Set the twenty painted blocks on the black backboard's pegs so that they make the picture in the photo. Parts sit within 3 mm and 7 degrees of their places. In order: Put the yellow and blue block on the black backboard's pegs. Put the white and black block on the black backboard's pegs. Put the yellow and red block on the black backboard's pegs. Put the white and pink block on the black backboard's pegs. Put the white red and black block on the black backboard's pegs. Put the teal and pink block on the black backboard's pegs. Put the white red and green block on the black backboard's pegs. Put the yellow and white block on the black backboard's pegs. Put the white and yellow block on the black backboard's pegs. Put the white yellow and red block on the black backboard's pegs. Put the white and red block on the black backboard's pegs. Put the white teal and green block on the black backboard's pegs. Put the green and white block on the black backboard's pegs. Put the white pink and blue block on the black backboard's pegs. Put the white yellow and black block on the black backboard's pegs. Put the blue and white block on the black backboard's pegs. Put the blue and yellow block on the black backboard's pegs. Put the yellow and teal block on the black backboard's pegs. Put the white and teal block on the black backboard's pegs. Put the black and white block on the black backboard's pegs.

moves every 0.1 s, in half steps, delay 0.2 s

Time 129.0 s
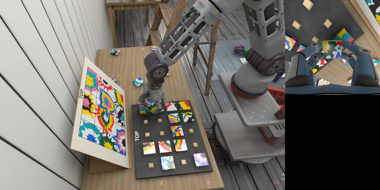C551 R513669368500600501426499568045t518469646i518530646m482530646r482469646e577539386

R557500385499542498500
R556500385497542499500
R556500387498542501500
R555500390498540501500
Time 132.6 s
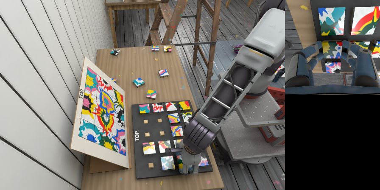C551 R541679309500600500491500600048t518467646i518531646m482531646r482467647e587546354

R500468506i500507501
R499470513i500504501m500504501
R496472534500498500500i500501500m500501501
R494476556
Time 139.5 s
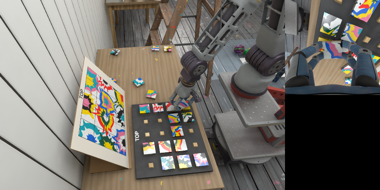C551 R547669371500600501414500449045t518470646i518531646m482531646r482470646e597527389

R527502384497412499500
R524504387497416499500
R522506403497428499500
R519506419499442498500
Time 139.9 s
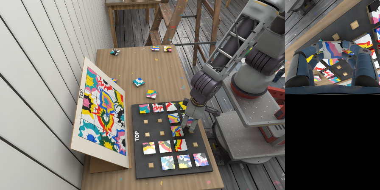C551 R552669346500600501461501408045t518470646i518531646m482531646r482470646e599529377

R514504443500458500500
R507502463498472501500
R502502484
R501502493497496499500
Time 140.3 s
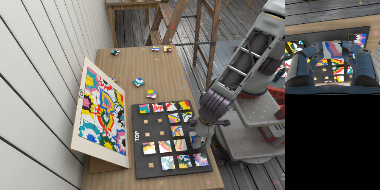C551 R556670329500600501504501400045t518470646i518531646m482531646r482470646e599532368

hold
R500500500500500500500
hold
hold
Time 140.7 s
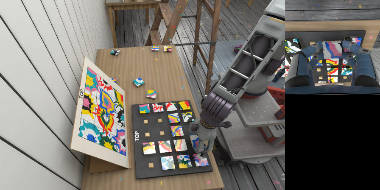C551 R557670327500600500510500400045t518470646i518531646m482531646r482470646e599533367

hold
R499508503
R499518503
R498528501
R500530500
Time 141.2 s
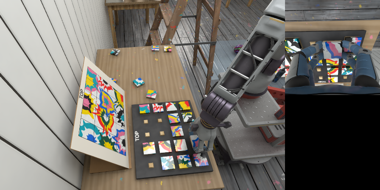C551 R557671327500600500510500400045t518470646i518531646m482531646r482470646e599533367

R500528500
R500520500
R500514500
R500512500
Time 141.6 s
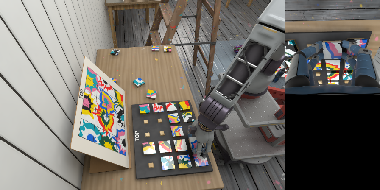C551 R557677327500600500510500400045t518470646i518531646m482531646r482470646e596535364

R500510500
hold
R498506501
hold
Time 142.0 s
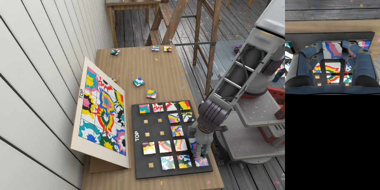C551 R557679327500600500510500400045t518470646i518531646m482530646r482469646e595536363

hold
R500506500t500505499i500493499m500493499r500508499
Rt500499500i500499500m500499500r500501500
Ri500501500m500501500r500499500
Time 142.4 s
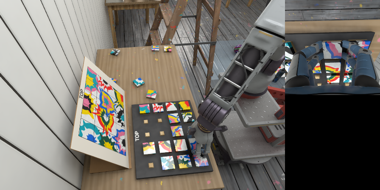C551 R557679327500600499510499400045t518470646i518531646m482530646r482470646e594536363

hold
R500504500t500499500i500502500m500502500r500499500
R500500500
R500490500t500495500i500507501m500507500r500495500
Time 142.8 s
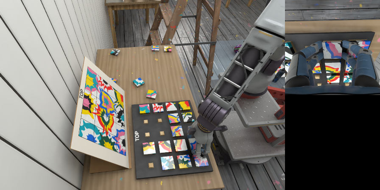C551 R557679327500600499510499400047t518468646i518531646m482531646r482468647e594536363

R500478500t500495500i500508501m500508500r500495500
R500470504i500509501m500508500
R499468513i500502500m500503500
R498470538m500500501
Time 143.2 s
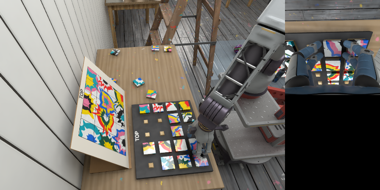C551 R557676327500600500510500400058t518463646i518538647m482537646r482464647e596535364

R495474562i500498500m500499500r500499500
R491480592500502500500
R489486614502504499500m500499500
R489492629502504499500
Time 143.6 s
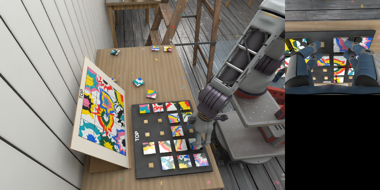C551 R556670337500600500510500400060t518463646i518539647m482539647r482463647e599531371

R489496636503504501500
R488498638501504502500
R488500638503504501500
R488500638502504499500
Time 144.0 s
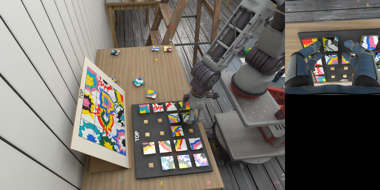C551 R554669363500600500507500400060t518463646i518538647m482538647r482462647e601527384

R486500639
R487500641503504501500
R489502640
R489500640503504501500
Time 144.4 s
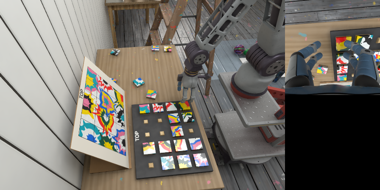C551 R551669391500600499504499400060t518463646i518538647m482538647r482462647e601525397

R486500639502504499500
R486500639504504499500
R486500639504504500500
R487500641503504501500
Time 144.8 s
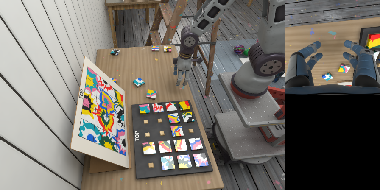C551 R549669419500600499501499400060t518463646i518538647m482538647r482462647e600525409

R487500641502504499500
R487500641502504499500
R486500639502504499500
R487500641503504501500
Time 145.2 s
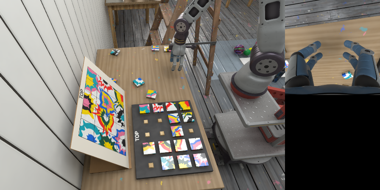C551 R547669447500600499499499400060t518463646i518538647m482538647r482462647e598528422

R486500639504504500500
R488502636
R487506630502504499500
R489508614
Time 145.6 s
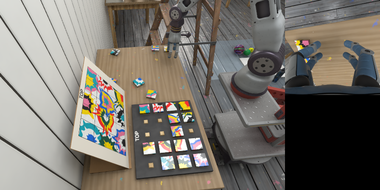C551 R545668475500600500496500400060t518463646i518538647m482538647r482462647e595533436

R491508592
R493508563502502499500
R495506541
R497502520
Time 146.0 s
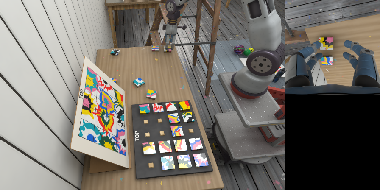C551 R543670497500600500494500400060t518463646i518538647m482538647r482462647e592540449

hold
hold
R500500500
hold
hold
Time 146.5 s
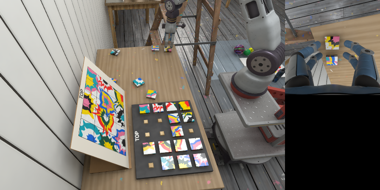C551 R543671501500600500494500400060t518463646i518538647m482538647r482462647e591542452

hold
R500514500
R501530502
R501544502
R503546501
R503542501500502500500
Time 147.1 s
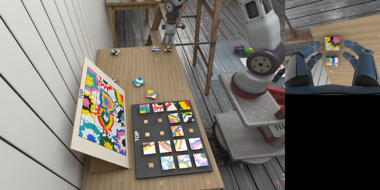C551 R543674501500600500494500400060t518463646i518538647m482538647r482462647e590543453

R503530501
R500520500
R500510500
hold
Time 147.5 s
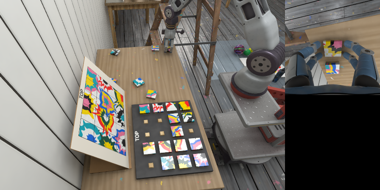C551 R543682501500600500493500400060t518463646i518538647m482538647r482462647e587547456

hold
hold
R500502500t500503500i500496500m500496500r500504500
Rt500507500i500493500m500493500r500507500
R500504500t500510500i500490500m500490500r500510500
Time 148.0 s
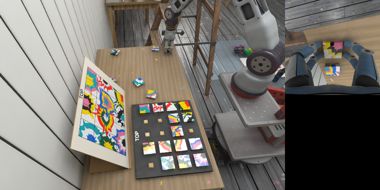C551 R543683501500600500493500400059t518463646i518538647m482538647r482462647e586548457

R500500500t500511500i500489500m500489500r500511500
R500490500t500501500i500497499m500497499r500503499
R499476498t500504499i500491498m500491498r500508498
R498462494t500509497i500485496m500485496r500514496
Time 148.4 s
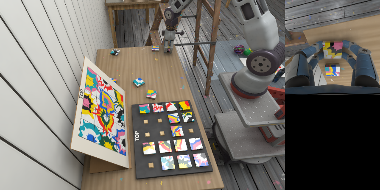C551 R543683501500600500493500400046t518470647i518532647m482532647r482469647e586548457

R497454486500502500500t500510497i500485496r500515496
R492454464500508500500
R485460441500514500500
R479470416498522501500
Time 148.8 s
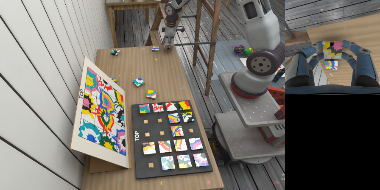C551 R543675500500600500492500400045t518470646i518531647m482531646r482470646e589545454

R476480396498526501500
R472486380500530500500
R471492374500532500500
R470498372498532501500
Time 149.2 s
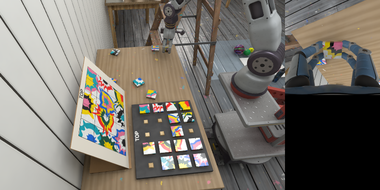C551 R538670481500600500476500403045t518470646i518531646m482531646r482470646e590538443

R470500372498532501500
R468500371498532501500
R470500370498532501500
R470502372498532501500
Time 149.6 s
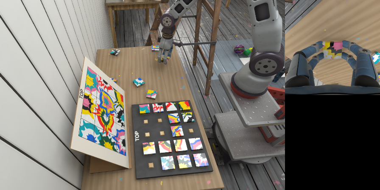C551 R532669455500600501454501411045t518470646i518531646m482531646r482470646e588534429

R470500372498532501500
R469500373496532501500
R469500373496532501500
R469500373497532499500
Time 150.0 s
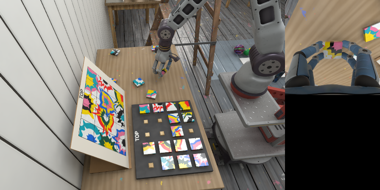C551 R526669429500600501436501424045t518470646i518531646m482531646r482470646e586533417

R470500370497532499500
R470500370498532501500
R470500372498532501500
R469500373498532501500
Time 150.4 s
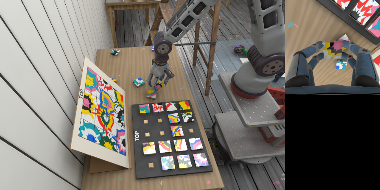C551 R519669402500600501420501440045t518470646i518531646m482531646r482470646e582534405

R469500373498532501500
R469500373498532501500
R470500372497532499500
R469502374497532499500
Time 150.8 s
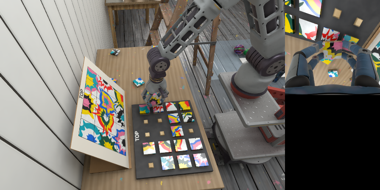C551 R513669376500600501408500460045t518470646i518531646m482531646r482470646e578537392

R472504380498530501500
R476504397498526501500
R481504415498522501500
R485504441498516501500
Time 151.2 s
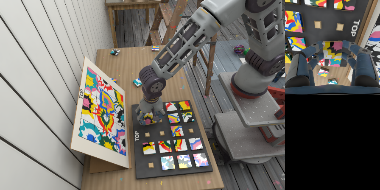C551 R507670351500600501402500481045t518470646i518531646m482531646r482470646e574544379

R491504461498510501500
R495502483
R499500492
R500500500
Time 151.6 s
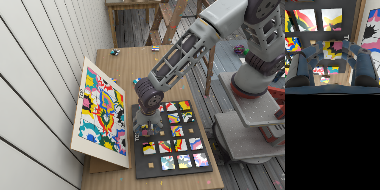C551 R504670340500600500400500491045t518470646i518531646m482531646r482470646e571548372

hold
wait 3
R500510500
R500520500
R500528500
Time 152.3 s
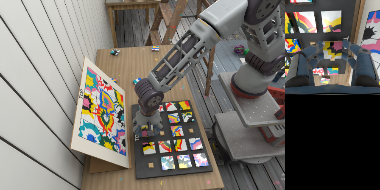C551 R504671340500600500400500491045t518470646i518531646m482531646r482470646e571548372

R500528500
R500526500
R500522500
R500516500
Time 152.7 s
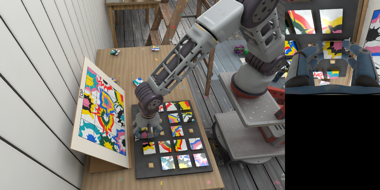C551 R504675340500600500400500491045t518470646i518531646m482531646r482470646e569550371

R500512500
R501508502
R501510502
hold
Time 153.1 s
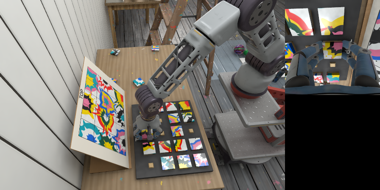C551 R504679339500600500400500491045t519470646i518531646m482531646r482470646e568552370

hold
hold
R499504503t500505499i500493499m500493499r500507499
Rt500501500i500499500m500499500r500501500
Rt500499500i500501500m500501500r500499500
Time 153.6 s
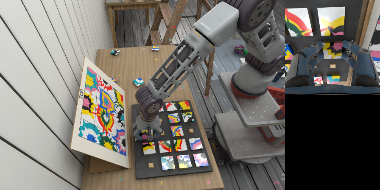C551 R504680339500600500400500491045t519470646i518531646m482531646r482470646e568552370

R501502502
R501500502t500499500i500501500m500501500r500499500
R501498502t500499500i500501500m500501500
R498486501t500495500i500505500m500505500r500494500
R500474500t500495500i500505500m500505500r500494500
R501466504500498500500
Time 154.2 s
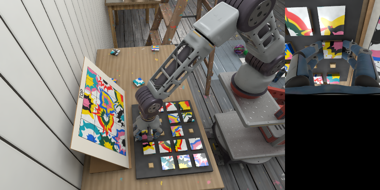C551 R504680340500600500400500491050t519467646i518533647m482533647r482468646e568552370

R505468513500496500500
R513472533500490500500
R522474556500484500500
R530482581500478500500
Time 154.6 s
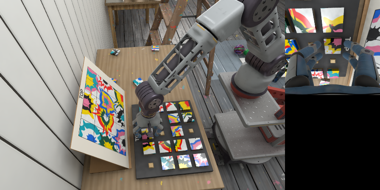C551 R505674341500600500401500489059t519463646i518538647m482537647r482462646e570549372

R534486603502472499500
R532492619502468499500t500499500
R526496625502466499500
R515498630500464500500
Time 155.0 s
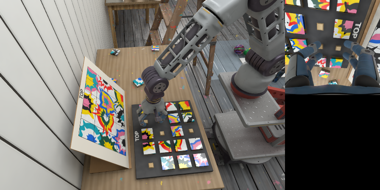C551 R510670356500600500403500475059t519463646i518538647m482538647r482462646e575542381

R504498630501464502500
R485500629503464501500
R465500624502466499500
R443500615502466499500
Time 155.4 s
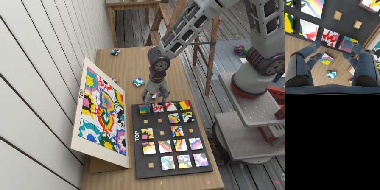C551 R514669382500600499412499452060t519462646i518538647m482538647r482462646e579537394

R426500605502464499500
R408500588503464501500
R394500574503464501500
R384500559503466501500
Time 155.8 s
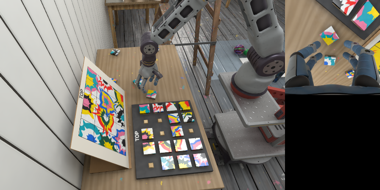C551 R504669406500600499427500432060t519462646i518538647m482538647r482462646e573541405

R379500548503466501500
R379502535501466502500
R381506526501468502500
R395510518500472500500
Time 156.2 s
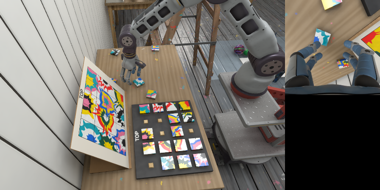C551 R481669419500600500446500416060t519462646i518538647m482538647r482462646e560553411

R414508511501476502500
R438506507501484502500
R460504503501490502500
R479504502
